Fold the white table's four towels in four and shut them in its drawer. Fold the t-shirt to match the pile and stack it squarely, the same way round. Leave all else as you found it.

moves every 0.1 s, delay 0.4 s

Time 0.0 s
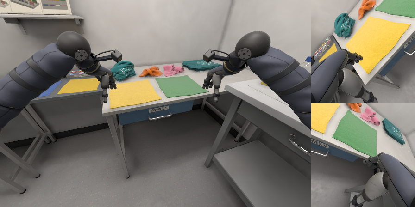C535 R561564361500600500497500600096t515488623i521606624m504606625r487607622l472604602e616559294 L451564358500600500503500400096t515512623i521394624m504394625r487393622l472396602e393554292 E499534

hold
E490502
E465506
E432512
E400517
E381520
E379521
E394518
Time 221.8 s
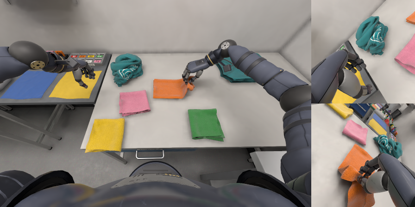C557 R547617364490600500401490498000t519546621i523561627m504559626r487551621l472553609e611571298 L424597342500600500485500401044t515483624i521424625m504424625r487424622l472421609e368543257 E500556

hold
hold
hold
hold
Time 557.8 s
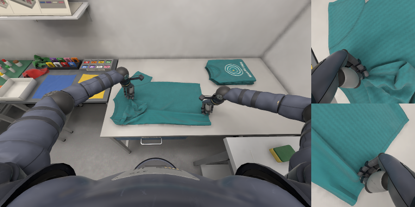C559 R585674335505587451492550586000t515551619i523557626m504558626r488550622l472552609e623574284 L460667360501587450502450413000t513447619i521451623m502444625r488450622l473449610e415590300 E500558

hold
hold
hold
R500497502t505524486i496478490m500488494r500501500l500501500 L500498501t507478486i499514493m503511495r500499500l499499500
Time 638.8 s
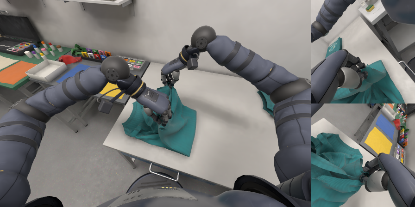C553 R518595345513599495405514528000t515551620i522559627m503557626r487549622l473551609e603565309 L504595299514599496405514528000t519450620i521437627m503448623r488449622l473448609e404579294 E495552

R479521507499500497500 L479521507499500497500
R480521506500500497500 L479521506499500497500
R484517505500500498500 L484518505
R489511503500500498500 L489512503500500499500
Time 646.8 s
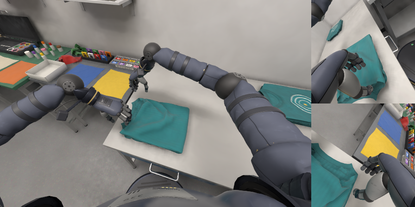C553 R481613358516599495405517528051t515514625i521580625m504579625r487580622l472582609e567571320 L462613309509600499401509513051t515486624i521420625m504420625r488420622l473417609e377580264 E495552

hold
R501500500 B500500502
R502500500 L501500500 B500500503
R502500500500501500500 L501500501 B500500505
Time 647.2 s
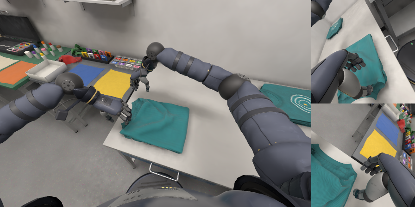C553 R482612358514599496405514528051t515514625i521580625m504580625r487581622l472583609e569571320 L462612309507600499401507511051t515486624i521420625m504420625r488420622l473417609e377579264 E495552

R503500500 L502500501500501500500 B500500506
R504500500 L503500501 B500500508
R506500501500501500500 L504499501500501500500 B500500509
R507499501500502500500 L504499502 B500500511
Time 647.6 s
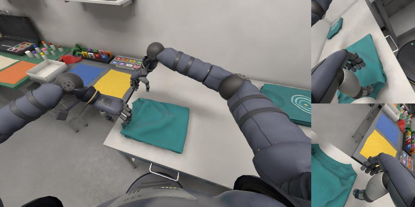C553 R482612358514599496405514528051t515514625i521580625m504580625r487581622l472583609e569571320 L462612309507600499401507511051t515486624i521420625m504420625r488420622l473417609e377579264 E495552

R508499501500502500500 L505500502500502500500 B500500512
R509500501500502500500 L506500502 B500500513
R512501501500502500500 L508500503500502500500 B500500514
R513500501500502500500 L509500503500503501500 B500500515
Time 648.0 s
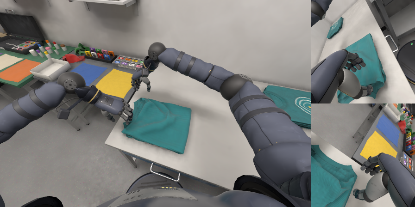C553 R484612358513599496405514529051t515514625i521580625m504580625r487581622l472583609e571572320 L464612309507600499401508513051t515486624i521420625m504420625r488420622l473417609e378579266 E495552

R514500501500503500500e512497498 L509500503500503500500 B500500516
R515500501500503500500 L509500504500503500500 B500500518
R515499501500503500500 L510500504500503500500 B500500519
R516500501500503500500 L511500503501503500500 B500500520
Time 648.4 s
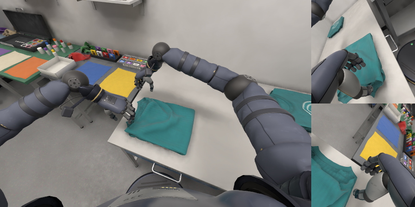C553 R488612359513599495406514532051t515514625i521580625m504580625r487581622l472583609e575572319 L466612310507600499401508515051t515486624i521420625m504420625r488420622l473417609e380580269 E495552

R518500500500504500500 L512500503501504500500 B500500520
R519500500500504500500 L513500504500504500500 B500500521
R520500500500504500500 L514500504500504500500 B500500522
R520500500500504500500 L514500504500504500500 B500500523
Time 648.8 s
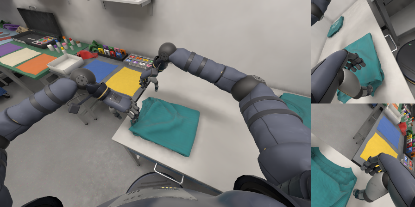C553 R495612360513599495408514536051t515514625i521580625m504580625r487581622l472583609e580571318 L471612312507600498402507520051t515486624i521420625m504420625r488420622l473417609e384581274 E495552

R521500500500504500500 L514499504500504500500 B500500523
R522500499499504500500 L515499503500504500500 B500500523
R523500499499504500500 L516500503500504500500 B500500524
R523500498500505500500 L516500503500505500500 B500500524
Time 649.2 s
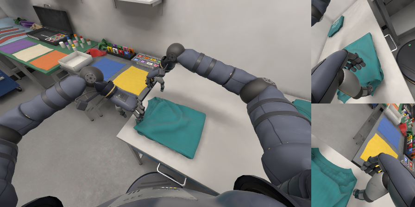C553 R503612360513599494410514542051t515514625i521580625m504580625r487581622l472583609e588572315 L476612314507600498404507526051t515486624i521420625m504420625r488420622l473417609e388583279 E495552

R522500498500505500500 L516500503500505500500 B500500524
R523499497500504500500e518496490 L516500502500505500500 B500500524
R523499497500504500500e519495489 L516500502500504500500 B500500525
R523500497500505500500 L517499502500504500500 B500500525
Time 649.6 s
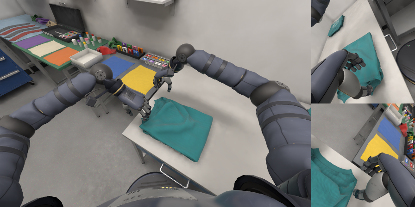C553 R513612360512599493413514547051t515514625i521580625m504580625r487581622l472583609e595572312 L483612316507600498405507532051t515486624i521420625m504420625r488420622l473417609e395584285 E495552

R523500496500505499500 L517500502500505500500e515497511 B500500524
R524500496500505499500 L516500502500505500500 B500500523
R523500495499505500500 L516499501501505499500 B500500523
R522500494499505500500 L517500500501504500500 B500500523
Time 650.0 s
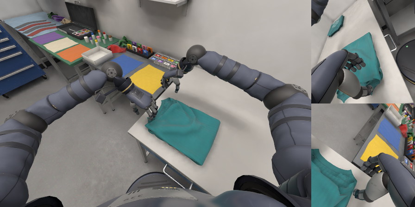C553 R523612359511599493417513553051t515514625i521580625m504580625r487581622l472583609e604571307 L490612317506600497408507539051t515486624i521420625m504420625r488420622l473417609e401584290 E495552

R522500494500504500500 L516500500500504500500 B500500523
R522500495500504500500 L515500500500505500500 B500500522
R521500495500504500500 L515500500500505500500 B500500521
R520500494500504500500 L515500500500504500500 B500500520
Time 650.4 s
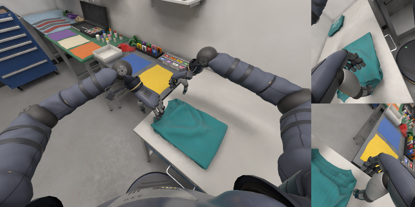C553 R533612357511599492421514560051t515514625i521580625m504580625r487581622l472583609e611570302 L497612318506600497411507545051t515486624i521420625m504420625r488420622l473417609e408584295 E495552

R520500493500504500500 L515499500500504500500 B500500519
R519499494500504500500 L514499499500504500500 B500500518
R517499494500504500500 L513500499500503500500 B500500517
R516500494500504500500 L512500499500503499500 B500500516
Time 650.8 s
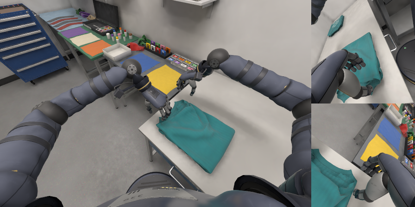C553 R543612355511599491425514565051t515514625i521580625m504580625r487581622l472583609e618569295 L504612318506600496415507552051t515486624i521420625m504420625r488420622l473417609e415584299 E495552

R516500494500503500500 L512500499500503499500 B500500515
R515500494500503500500 L511500498500503500500 B500500514
R513500494500503500500 L510500498500503500500 B500500512
R512500495499503500500 L510500499500503500500 B500500511
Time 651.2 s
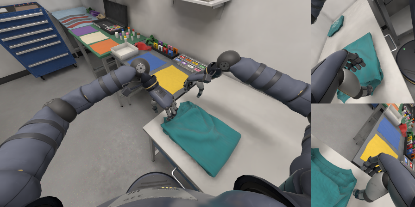C553 R551612352510599490429514569051t515514625i521580625m504580625r487581622l472583609e624568289 L510612318505600496418507556051t515486624i521420625m504420625r488420622l473417609e422583301 E495552

R512500495499503500500 L509500499501503500500 B500500510
R510500496 L507500499501502500500 B500500508
R508500496500502500500 L506500499500502500500 B500500506
R507500496 L506499499 B500500505
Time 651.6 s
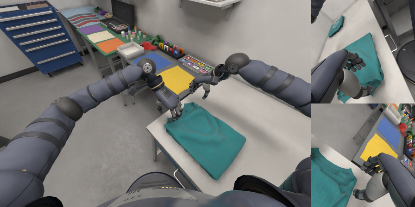C553 R557612350509599490433513573051t515514625i521580625m504580625r487581622l472583609e628567283 L515612317506600495420508560051t515486624i521420625m504420625r488420622l473417609e427583303 E495552

R506500497500501500500 L505499499500501500500 B500500504
R505499498500501500500 L503500499500501500500
R507499497500502500500 L505500499500502500500
R507500498 L506500500 B499500500
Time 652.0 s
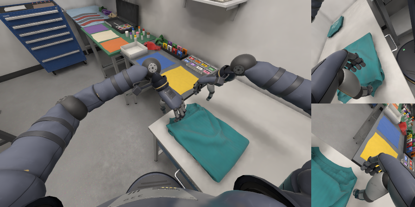C553 R562612348509599489435514575051t515514625i521580625m504580625r487581622l472583609e630565280 L518612317506600496423507563051t515486624i521420625m504420625r488420622l473417609e431583304 E495552

R505500501 L504500502500501500500 B497500500
R502500503 L501500505 B495500500
R500499506 L499499507 B493500500
R499499508 L499499508 B492500500
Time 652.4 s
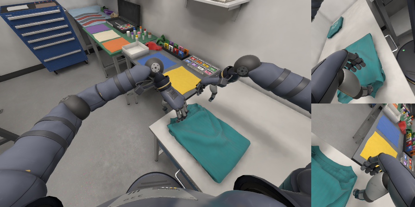C553 R565612347509599489437514576051t515514625i521580625m504580625r487581622l472583609e632565277 L521612317505600495424507565051t515486624i521420625m504420625r488420622l473417609e433583304 E495552

R499500510 L499500509 B490500500
R499500511 L499500511 B488500500
R498500512 L499500512 B487500500
R498499513 L499499513e504493503 B486500500
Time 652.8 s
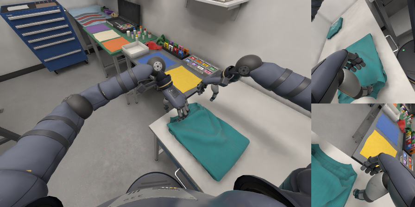C553 R566612348508599489437514577051t515514625i521580625m504580625r487581622l472583609e632565277 L522612319505600495425507565051t515486624i521420625m504420625r488420622l473417609e435582305 E495552

R498500515 L498500515 B485500500
R499500515e493499512 L498500516 B485500500
R499500515 L499500515 B485500500
R498499516 L499499515 B484500500
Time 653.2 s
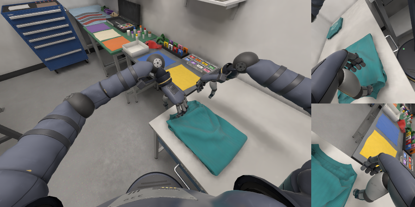C553 R565612353508599489437514577051t515514625i521580625m504580625r487581622l472583609e629566281 L521612323505600495425507565051t515486624i521420625m504420625r488420622l473417609e437581306 E495552

R498500516 L498500516 B484500500
R499499515 L498500515 B484500500
R499499514 L499500514 B485500500
R498500514 L499500514 B486500500
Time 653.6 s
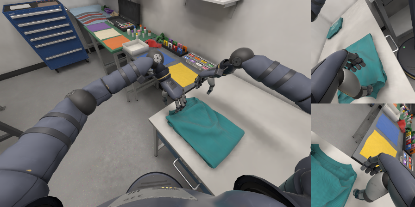C553 R565612360508599489437514577051t515514625i521580625m504580625r487581622l472583609e626566286 L520612330505600495425507565051t515486624i521420625m504420625r488420622l473417609e439578307 E495552

R499500513 L499500513 B487500500
R499500512 L499500512 B488500500
R499500510 L499500511 B489500500
R499500509 L499500509 B490500500
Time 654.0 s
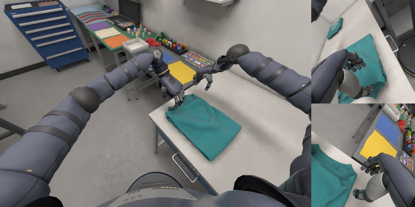C553 R564611367508599489437514577051t515514625i521580625m504580625r487581622l472583609e623567291 L520611337505600495425507565051t515486624i521420625m504420625r488420622l473417609e443576308 E495552

R500500508 L499500507 B492500500
R499500506 L499500505 B494500500
R499500504 L500500504
B498500500
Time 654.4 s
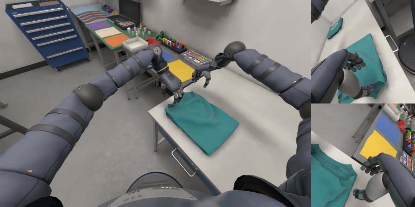C553 R563611372508599489437514576051t515514625i521580625m504580625r487581622l472583609e620568294 L519611342505600495425507565051t515486624i521420625m504420625r488420622l473417609e447574308 E495552

hold
hold
L499499500
hold
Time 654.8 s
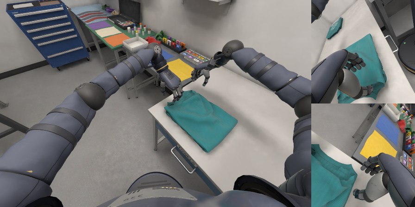C553 R563611375508599489437514577051t515514625i521580625m504580625r487581622l472583609e618568296 L519612345505600495425507565051t515486624i521420625m504420625r488420622l473417609e448573309 E495552

hold
hold
hold
E492494
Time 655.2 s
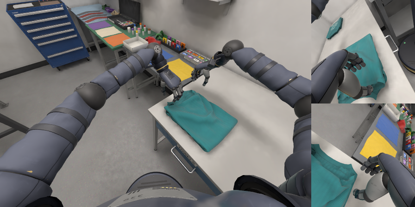C553 R563611375508599489437514577051t515514625i521580625m504580625r487581622l472583609e618568296 L519611345505600495425507565051t515486624i521420625m504420625r488420622l473417609e449573309 E495552

E476481
E462471
E465473
hold
hold
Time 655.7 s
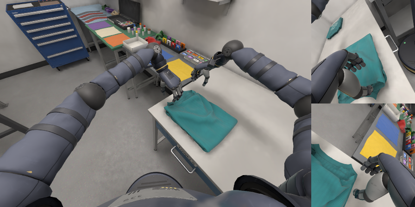C553 R562612375509599489437514576051t515514625i521580625m504580625r487581622l472583609e617568297 L518612345505600495424507565051t515486624i521420625m504420625r488420622l473417609e448573308 E495552

hold
hold
hold
hold
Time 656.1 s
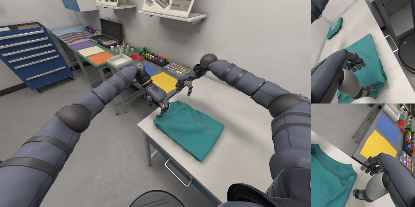C546 R542614381510599490427514567051t515514625i521580625m504580625r487581622l472583609e607570311 L502614345506600496416507554051t515486624i521420625m504420625r488420622l473417609e438575299 E487546

L500500500500499500500
L500500499500496500500e492498499
R500500500t500499500i500501500m500501500r500501500l500501500 L499500499500492501500t500501500i500499500m500499500r500499500e486496499
R500501501500500501500 L498500498500487501500
L498500498500484501500t500502500l500499500
L498500498500483501500r500499500
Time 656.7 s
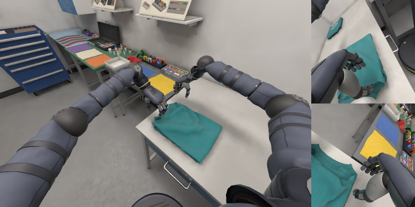C546 R540614381510599490426514566051t515514625i521580625m504580625r487581622l472583609e606570312 L501614345506600496415507552051t515486624i521420625m504420625r488420622l473417609e436575298 E486545

R500501501499501501500t500499500i500501500m500501500r500501500l500501500 L498500498500482501500i500499500m500499500
L499501498500482501500
R499501501 L499501498500483501500r500499500l500499500e481500494
R499501501500500501500 L499501498501483501500
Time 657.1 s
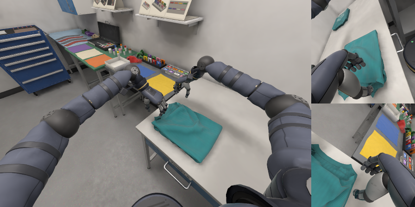C546 R540614381509599490426513566053t515513625i521581625m504581625r487581622l472583609e606571312 L500614344505600497407506536052t514487624i521419625m504419625r488419622l473417609e429576296 E486545

R500502501t500499500i500501500m500501500r500501500 L499500499501482501500t501501500i500499500
R500502500499500501500 L499501499500482501500
R500502500t500499500l501501500 L499501499500483501500m500499500r500499500
R500502501500500501500 L500501499500483501500t500501500
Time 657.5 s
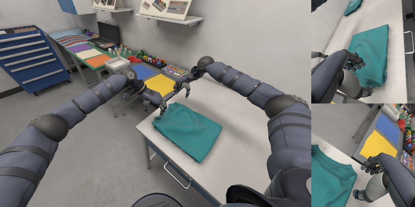C546 R540615382508599489426513566054t515512625i521582625m504582625r487582622l472584609e606571312 L500614344504600498401504510054t514488624i521419625m504418625r487418622l473416609e421577294 E486545

R499502501t500499500i500501500r500501500 L500501499500482501500i500499500l500499500
R499502501500501501500 L500501499500482501500
R499502501t500499500m500501500l500501500 L500501500500483501500t500501500m500499500r500499500
R500502500499500501500 L500501500499483500500
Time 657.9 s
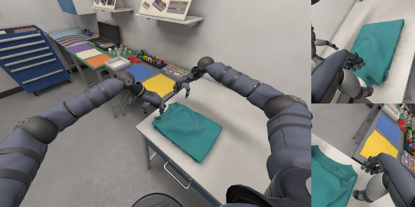C546 R540616382507599488426513566056t515512625i521582625m504582625r487583622l472585609e606571312 L499615343502600500401502483055t515489624i521418625m504418625r487417622l473415609e415577291 E486545

R500502500t500499500i500501500m500502500r500501500 L500501500499482500500i500499500e496496499
R499503501500500501500 L500502500499482500500
R498503501t500499500i500501500l500501500 L500502500499483499500t500501500m500499500r500499500l500499500
R499503501500500501500t500499500 L500503500498483499500
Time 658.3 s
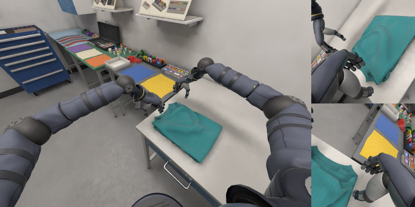C546 R539617383505599488427512567057t515511625i521583625m504583625r487584622l473586609e605572312 L499615343500600500411500455057t515489624i521417625m504417625r487416622l473414609e411576290 E486545

R499503501t500499500i500501500r500501500 L500502501498482499500i500499500
R499503501500500501500t500499500 L501502501499482499500
R499504501500500502500t500499500i500501500m501501500r500502500 L501503500499483500500t500501500m500499500
R499504501t500499500i500501500 L500503500499483500500
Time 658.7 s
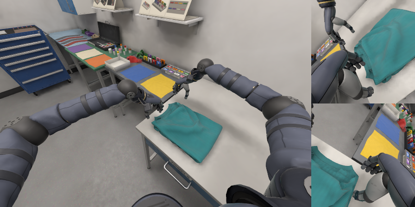C546 R539618383504599488426511567059t515510625i521584625m503584625r487584622l473587609e605573312 L499616343501600498424500435058t515490624i521416625m504417625r487416622l473414609e410575290 E486545

R499504501t500499500i500501500m500502500l500501500 L500503500499482500500r500499500l500499500e506500503
R499504501500500501500t500499500m500501500 L501504500499482500500
R499504501t500498500i500501500m500501500l500501500 L501504501499483499500t500501500i500499500r500499500
R500504501499501501500t500499500 L501504501499483499500
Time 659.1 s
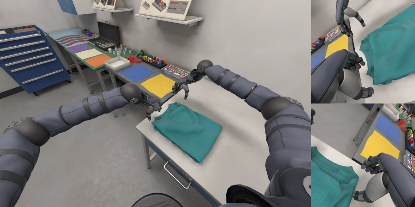C546 R539619383502599487426510567061t515509625i521585625m504584625r487585622l473588609e605574312 L499617343503600497444499417060t515490624i521416625m504416625r487415622l473413609e412577290 E486545

R499504501t500499500i500501500m500501500r501501500l500501500 L501503500499483500500m500499500r500499500
R499504501500500501500 L501504500499483500500
R499504500t500499500i500501500m500501500r500501500 L500504501499482499500t500501500i500499500
R499504500 L501505501499482499500
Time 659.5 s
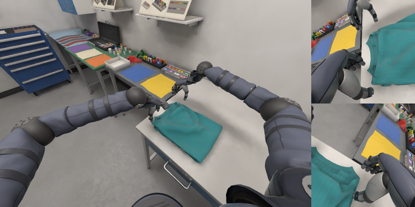C546 R538621384501599487426509567063t515508625i521586625m504586625r487586622l472589609e604575312 L500619344505600496468498405061t515491624i521415625m504415625r487415622l473412609e414578291 E486545

R498505500t500498500i500501500m500501500r500501500 L501505501499483499500m500499500l500499500e514501504
R499505501i500501500 L501506502499483499500
R499505501i500501500m500501500r500501500l500501500 L502506502499483500500r500499500
R499505501501500501500i500501500 L502507501499482500500
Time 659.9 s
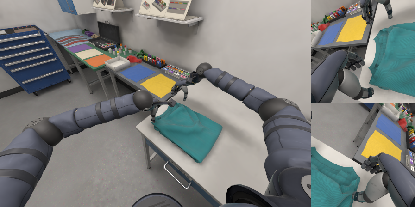C546 R538623384499599487426509567064t515507625i521586625m504587625r488587622l472590609e604576312 L500620344507600496495497400062t515492624i521415625m504414625r487414622l473412609e419580292 E486545

R499505500t500499500i500501500m500501500r500501500 L502506501500482499500t500501500i500499500
R499505500 L503507502500483499500
R499505500i500501500m500501500r500502500l500502499 L503507502499483499500m500499500
R499506500m500501500 L503507502499483499500e517498504
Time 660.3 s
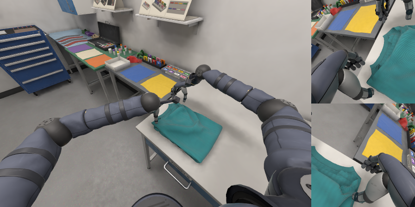C546 R537626384499599486426509567067t515506625i521587625m504588625r488588622l472590609e603577312 L501623345510599497521495402063t515492624i521414625m504414625r487414622l473411609e425582294 E486545

R499506501t500499500i500501500m500501500 L503508502499483499500t500501500r500499500l500499500e516491506
R499506501i500501500m500501500 L503508503499482500500e516491505
R499505500l499504499 L503508503499483500500e517491505
R499504500 L502507502500487499500e512492504
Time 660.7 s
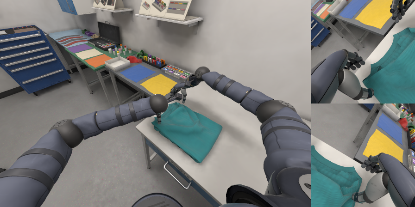C546 R537628385499599487426508567068t515505625i521588625m504588625r488589622l473589609e603578312 L502626346512599499546494412064t515493624i521413625m504413625r487413622l473411609e433585294 E486545

R499503500 L501504501500491499500e508495502
L500502500500495500500e505498501
hold
hold
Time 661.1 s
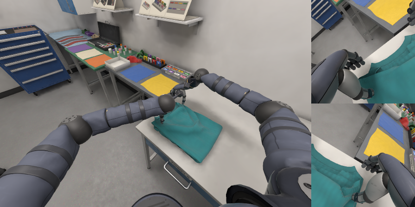C546 R536630385499599487426508567070t515505625i521589625m504589625r487590622l473588609e602579312 L503630347513599501568492427065t515494624i521413625m504413625r487412622l473411609e440582297 E486545

hold
hold
R500506500501500500500 L501506500499500500500i500499500
R499512499 L501512501
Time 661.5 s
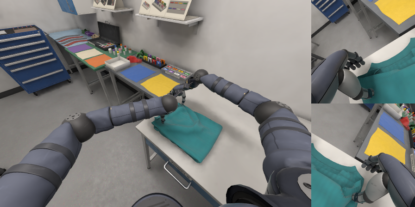C546 R536631385499599487426508567070t515504625i521589625m504589625r487590622l472592608e602579312 L503631347513599502574492433065t515494624i521413625m504413625r487412622l473411609e442580297 E486545

R499516499 L501515501499501501500
R499515499 L501515501499501501500t500501500m500499500r500499500
R499514499501500499500 L501515501499500501500
R499514499 L501514501499500501500
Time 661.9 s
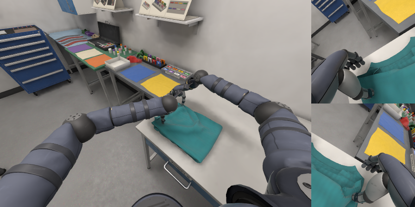C546 R536633385499599488426507567070t515504625i521589625m504589625r487590622l472592608e602579312 L504633348513599501574491433066t515494624i521413625m504413625r487412622l473411609e442581297 E486545

R500509499 L501508500
hold
hold
L500501500
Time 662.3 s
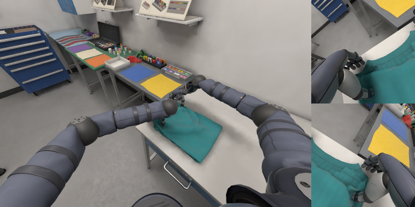C546 R536639385499599489426507567070t515504625i521589625m504589625r487590622l472592608e602582312 L504640348512599500574491433067t515494624i521412625m504412625r487411622l473411609e444584296 E486545

hold
Rt500500499 Lt501500500
hold
R500501501
hold
Rt500499500
hold
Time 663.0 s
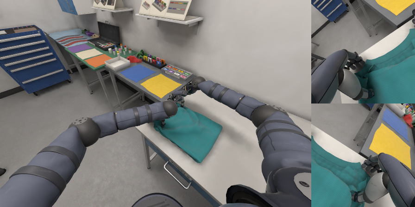C546 R536641385500599489426507567070t515504625i521589625m504589625r487590622l472592608e601583311 L504641348512599499574491433067t515495624i521412625m504412625r487411622l473411609e445584296 E486545

hold
R501500499t500505501i500499500m500499500r500494500l500494501 L500501499t500495500i500503500m500501500r500507500l499505500
Rt500512501i500495500m500497500 L501501499t501485500i499508500m500504500l499505500
R502500499t501524499i500489500m500494500 L501501499499500500500t502470496i499516499m500508499l500504500
R502501498t502536494i499482499m500490499r500498500l500499500 L501501499t503457489i499523497m500514498r500504500l500501498
R501501499499500500500t503541488i499478497m500486498r500495500l500496500 L501501499t503464489i500521496m500514498r500507500l499504498
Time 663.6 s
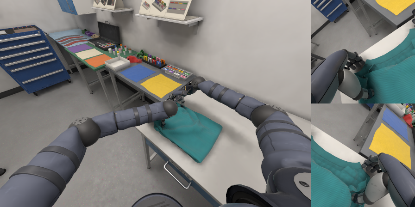C546 R536641385500599489426507567071t515503624i521589625m504589625r487590622l472592608e601583312 L504641348512599499574491433067t515495624i521412625m504412625r487411622l473411609e445584296 E486545

R500501499499500499500t502527491i500482497m500486498r500490500l500490500 L501501499500500499500t501480493m500511499r500509500l499505499
R501501499t500508498i500490498m500488499r500486500l500487500 L501501499t500501501i500503500m500504500r500505500l499502499
Rt499496503i500496499m500493500r500488500 L501500499t498516506i500496501m500498501l500501500
R502500498t499490504i500499500m500499501r500495500l500496500 L502500498499500500500t498527507i500490502m500494502r500497500l500498499
